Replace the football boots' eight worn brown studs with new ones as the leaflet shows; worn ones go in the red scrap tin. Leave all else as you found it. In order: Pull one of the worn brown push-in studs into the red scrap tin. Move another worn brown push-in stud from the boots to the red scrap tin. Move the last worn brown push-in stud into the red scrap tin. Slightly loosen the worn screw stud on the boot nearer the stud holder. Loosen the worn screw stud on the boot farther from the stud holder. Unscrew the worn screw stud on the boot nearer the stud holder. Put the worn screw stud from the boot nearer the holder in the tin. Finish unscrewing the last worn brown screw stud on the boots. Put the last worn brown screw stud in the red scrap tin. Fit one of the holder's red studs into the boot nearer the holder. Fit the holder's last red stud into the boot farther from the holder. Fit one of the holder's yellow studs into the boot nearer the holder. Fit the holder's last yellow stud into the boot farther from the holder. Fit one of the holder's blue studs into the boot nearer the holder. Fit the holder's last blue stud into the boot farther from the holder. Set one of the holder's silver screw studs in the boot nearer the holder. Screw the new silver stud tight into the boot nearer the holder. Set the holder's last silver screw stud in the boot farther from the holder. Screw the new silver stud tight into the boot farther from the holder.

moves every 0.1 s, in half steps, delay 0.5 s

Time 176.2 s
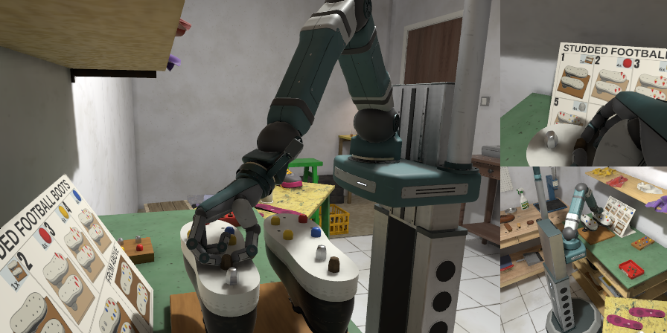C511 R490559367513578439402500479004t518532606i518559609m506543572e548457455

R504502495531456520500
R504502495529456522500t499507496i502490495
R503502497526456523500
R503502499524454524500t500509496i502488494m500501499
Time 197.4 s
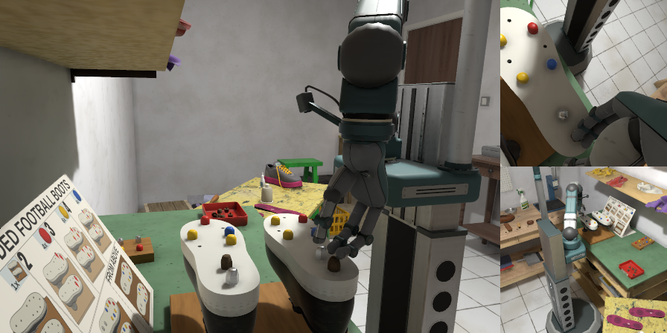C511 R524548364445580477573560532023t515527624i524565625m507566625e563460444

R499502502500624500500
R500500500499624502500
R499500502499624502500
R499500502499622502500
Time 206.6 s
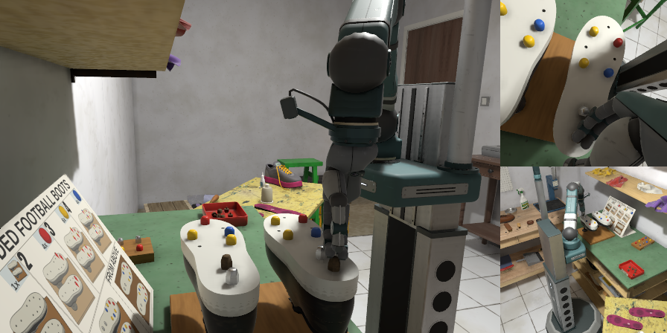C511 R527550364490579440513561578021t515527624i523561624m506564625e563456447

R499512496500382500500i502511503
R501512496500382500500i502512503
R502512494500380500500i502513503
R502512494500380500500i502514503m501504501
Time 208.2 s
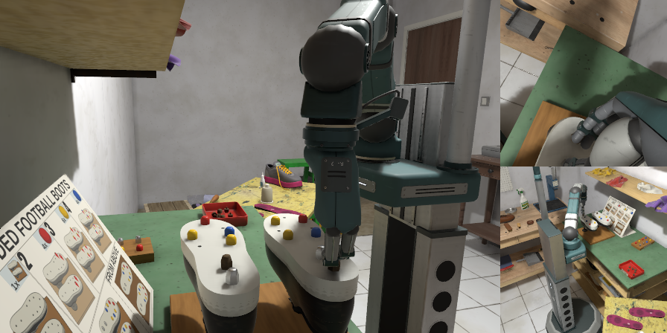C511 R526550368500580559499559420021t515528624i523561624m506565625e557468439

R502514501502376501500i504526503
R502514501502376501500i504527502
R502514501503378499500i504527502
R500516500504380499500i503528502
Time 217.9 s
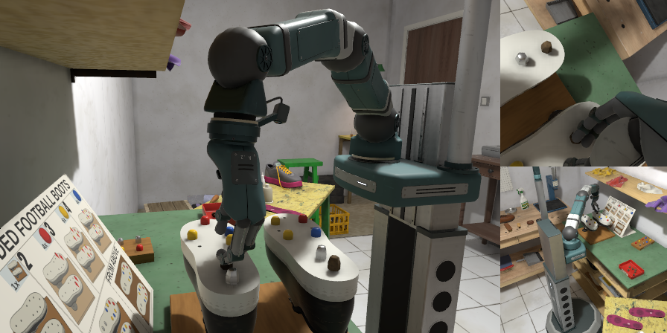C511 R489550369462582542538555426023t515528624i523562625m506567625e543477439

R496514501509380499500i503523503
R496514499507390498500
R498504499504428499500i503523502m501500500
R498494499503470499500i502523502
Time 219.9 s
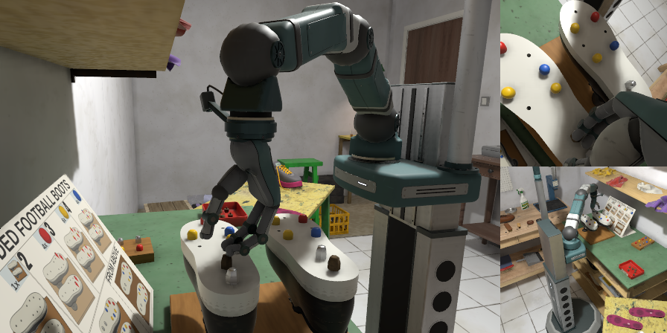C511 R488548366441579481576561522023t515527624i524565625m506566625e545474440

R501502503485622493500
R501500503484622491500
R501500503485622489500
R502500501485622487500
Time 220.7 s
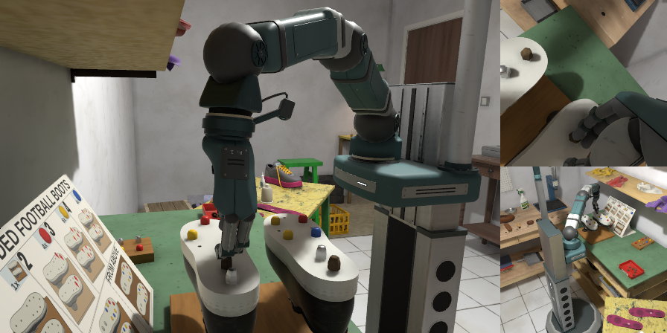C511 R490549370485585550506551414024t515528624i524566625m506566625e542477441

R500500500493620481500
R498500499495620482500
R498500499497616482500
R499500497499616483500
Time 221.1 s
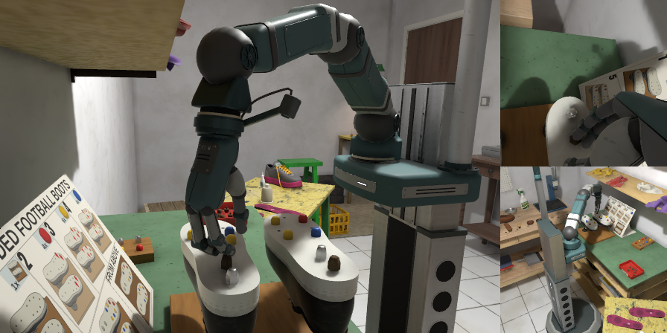C511 R492549369532589533441546434024t515528624i524566625m506566625e542473444

R501500498500616485500
R499500497502614486500
R498500499504614489500
R498500499503614490500
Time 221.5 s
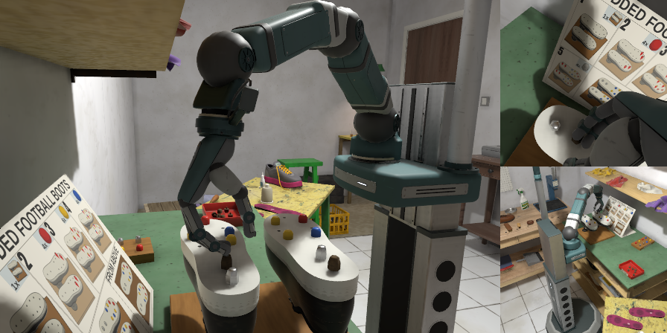C511 R493549367553584489416553497024t515528624i524566625m506566625e542469446

R501500498504614493500
R501500498504614495500
R499502497504606495500
R498512499503568499500
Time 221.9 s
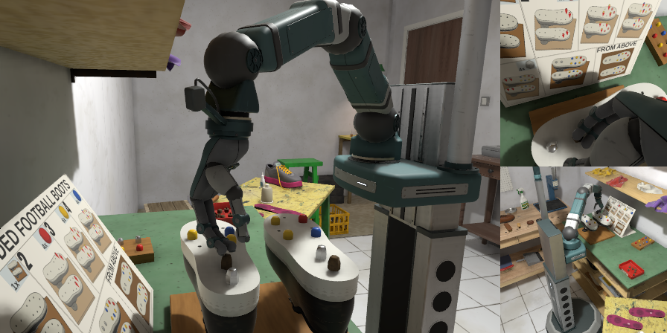C511 R492548365535579449446561558024t515528624i524566625m506566625e544468447

R499522502500520500500
R499518502499460502500
R498512499499414502500
R499510497497390503500i501506502
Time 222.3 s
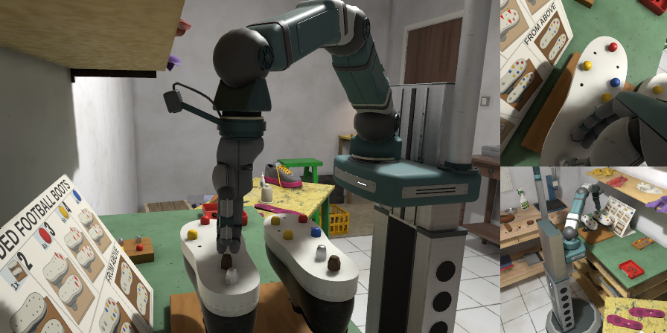C511 R490548365492579439509561579024t515528624i524566625m506566625e545469444

R499510497496384507500i502507502
R501510498495384509500i502509503m501501501
R501510498496382511500i502510503
R501510498498382514500i502511503
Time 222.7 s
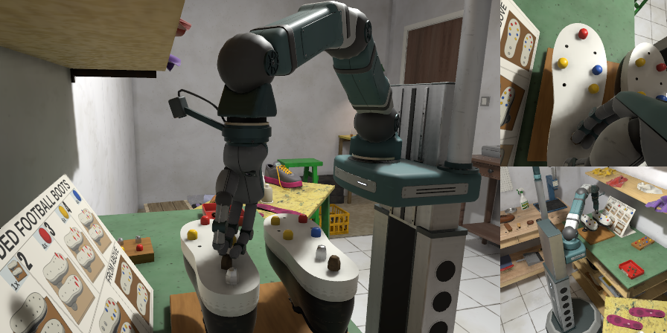C511 R490550365481579442524561576021t515528624i523561624m506565625e545470444

R501510496498380514500i502512503
R501510496499382516500i502513503m500502500
R503512497501380517500i502513503
R503512497505380518500i502514503
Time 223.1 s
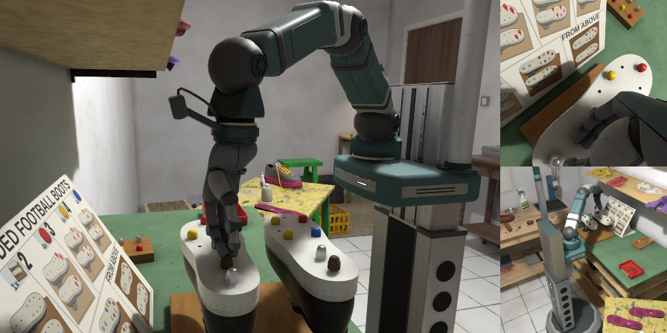C511 R491550366525578443462562569021t515528624i523561624m506565625e543469446

R503512497507378519500i502515503
R503512497509378518500i502516503m501502501
R503512499511378518500i502517503
R503514499512376516500
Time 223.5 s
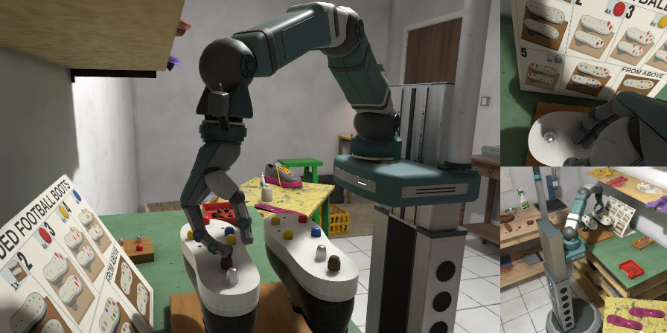C511 R492550367552582476419556515021t515528624i523561624m506565625e542469446

R503514499514376515500i502518502
R503514499517376514500i502519502m501500500
R501514498517376512500
R501514498518374510500i502520503
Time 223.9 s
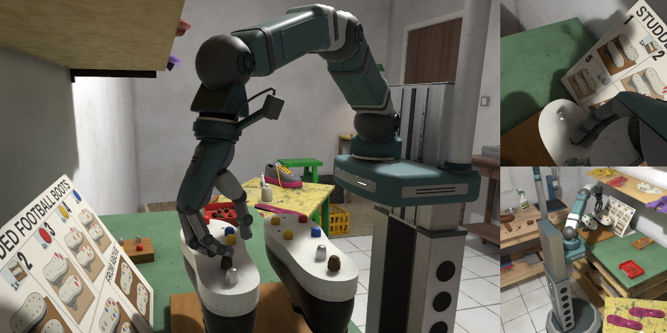C511 R492550369541588522428546448022t515528624i523562625m506566625e541472444

R501514498518374508500
R501514498517376505500i503521503
R499514497518376503500m501499499
R498514499516376503500i503522503
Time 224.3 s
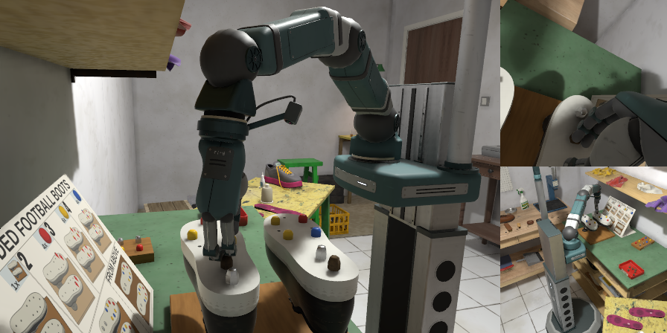C511 R490550370498588548487547413023t515528624i523563624m506567626e542475441

R498514499515376500500
R498514499513380500500i502523503m500498500
R497514501511380499500
R497514501509380499500i502524503
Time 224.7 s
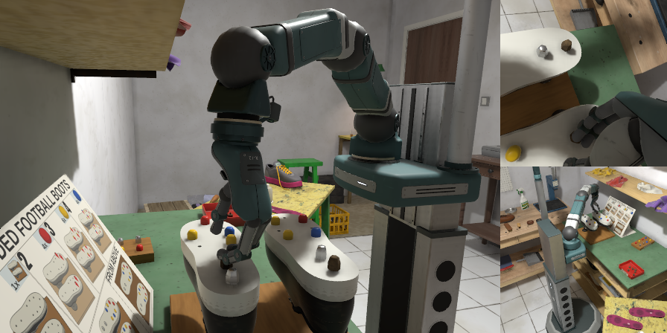C511 R489550369453581535552558437023t515528624i523563624m506567626e544477439

R498514499507388498500
R498502499505428497500i503524503
R500494500503470499500
R500496500i503522502
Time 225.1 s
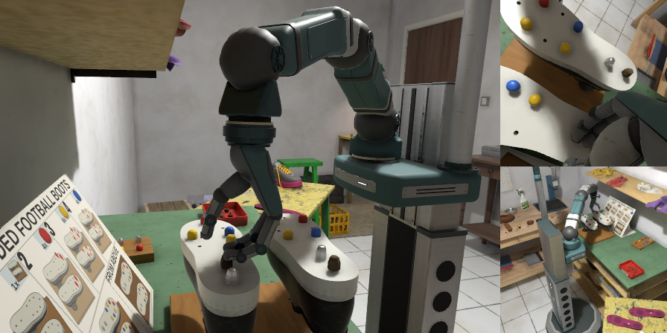C511 R488549367438578493578562503023t515528624i524563624m507567625e545475439

Rm500501500
Ri502515500
Ri498487498
Ri498480498
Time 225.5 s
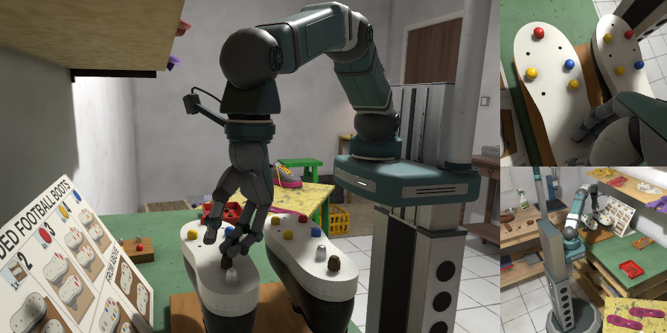C511 R489549365456579458558561554023t515528624i523565625m506566625e545472442

Ri498483498
R500500500500506500500i499492499
R500500500497544501500i499494499
R500500500497588501500i499493499
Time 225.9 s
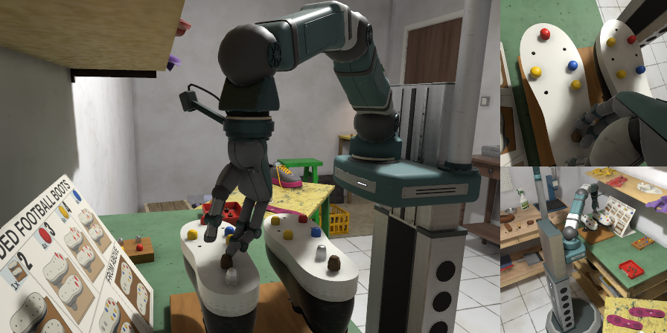C511 R489548365458580456555560558034t515527624i526587628m507566625e545472442

R502500501496612501500i499497499
R500500500493616502500i500500499
R499500502489618501500i500501500
R499500502488620498500
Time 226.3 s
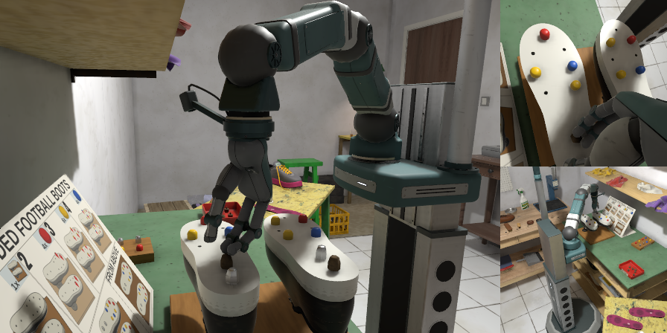C511 R489548365458580457556560557026t515527624i525570626m507566625e545472442

R501500503488620498500
R501500503487620496500
R501500503485622495500
R501500503483622493500
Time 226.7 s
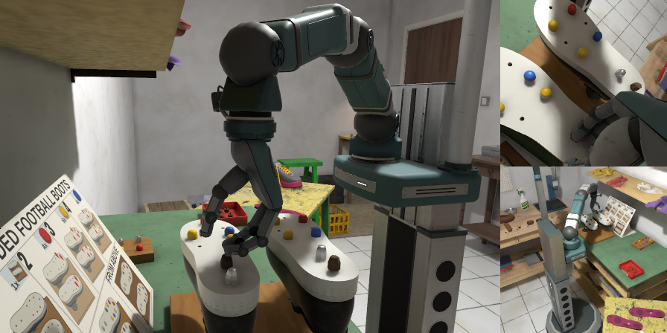C511 R488548367439579493578562505023t515527624i523564625m507566625e545475440

R501500503484622491500
R501500503485622489500
R501500503485622487500
R501500503486622485500
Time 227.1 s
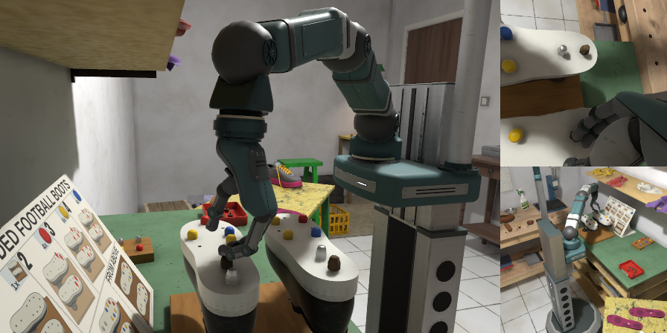C511 R489548369453581535554558439024t515528624i524565625m507566625e544477439

R500500500488620486500
R500500500488620484500
R500500500491620482500
R500498500493620481500
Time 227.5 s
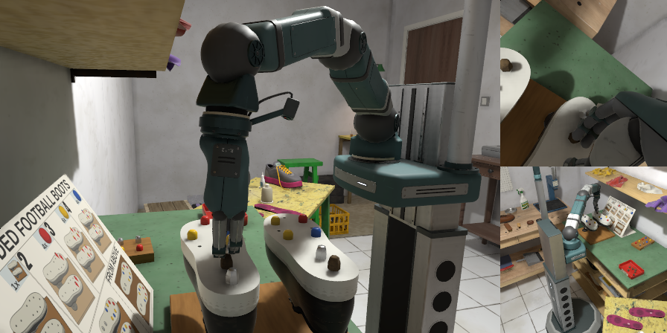C511 R490548370498587549488548413024t515528624i524565625m507566625e542476441

R498498499495618482500
R498500499497618482500
R498500499499616483500
R501500498500614485500
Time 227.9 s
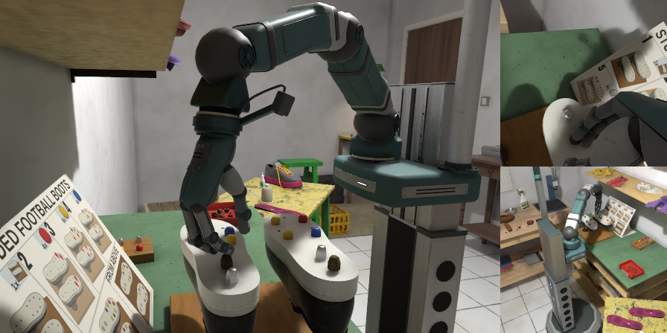C511 R492549369541588523429547447024t515528624i524565625m507566625e542471445

R499500497502614486500
R499500497504614489500
R499500497503614490500
R501500498504614493500
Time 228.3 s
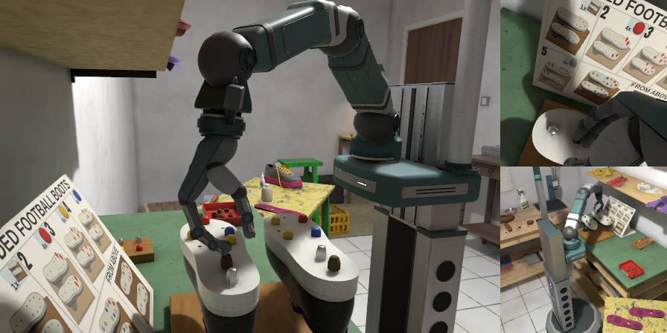C511 R493548367552582477418556515024t515528624i524565625m507566625e542468447

R498500499504614493500
R498502499504606495500
R498512499503568499500
R500522500500520500500
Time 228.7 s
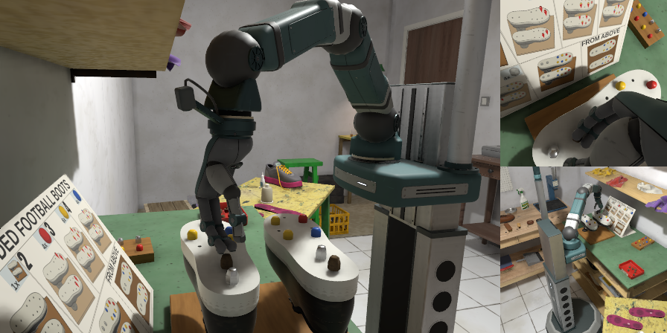C511 R491548365526578444460562568024t515528624i524565625m507566625e544468446

R499518502497460501500
R498514499497414501500i500504501
R498512499499390504500
R499510497496384507500i501507502m500505502
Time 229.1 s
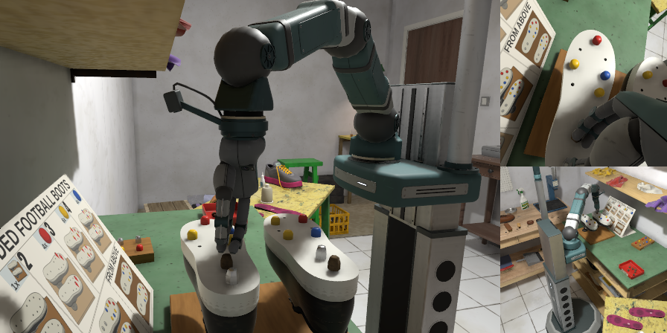C511 R490548365482580442523560576024t515528624i524565625m507566625e545470444

R501510498495384509500i501508502
R501510498496384511500i502509502m500506502
R501512498498382512500i502509502m500507502
R503512499500382515500i502510503m501507503
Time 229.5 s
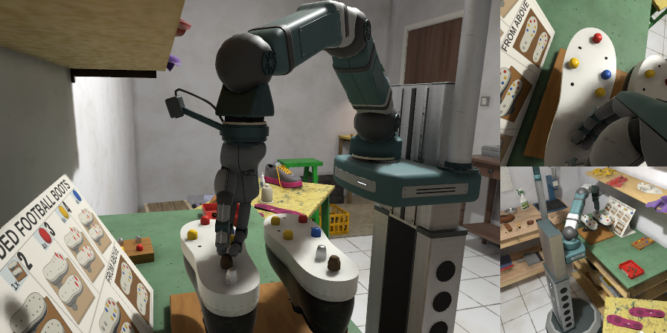C511 R490550365492579439510561579020t515528624i523561624m506563624e545470444

R503512499499382516500i502510503m501507503
R503512499501380517500i501511503m501507503
R503512499505378518500
R501512498507378519500i500510501
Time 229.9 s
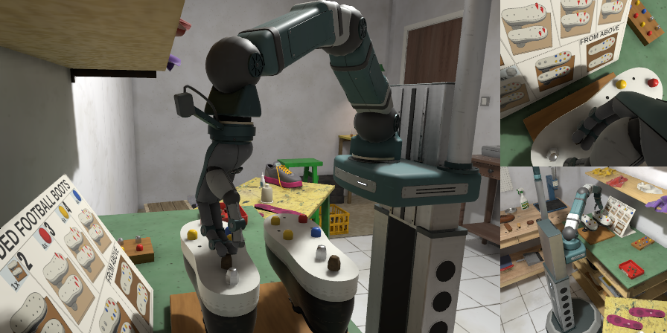C511 R492550366535579449447561559020t515528624i523562624m506563624e543468446

R501512498509378518500m502508502
R501512498509378518500
R499512497512378516500i499510502
R499512497514376515500
